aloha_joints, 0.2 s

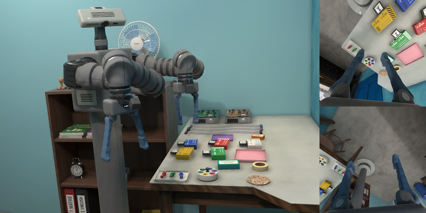R joints 82 1 72 89 46 138 67, 447 -593 219, -1 0 -100, -45 -89 0, 124. L joints 82 4 -76 90 121 -120 79, 477 -108 193, 4 -10 -99, 72 69 -4, 56. Camera 952 -1456 544, -40 90 -19, 92 39 -7
[1.427, 0.073, -1.332, 1.579, 2.109, -2.089, 1.378, 0.45, 1.428, 0.015, 1.263, 1.559, 0.806, 2.404, 1.163, 1.00]

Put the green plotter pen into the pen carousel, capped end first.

[1.320, -0.037, -1.288, 1.518, 1.939, -2.035, 1.154, 0.33, 1.423, 0.124, 1.253, 1.445, 0.855, 2.404, 1.178, 1.00]
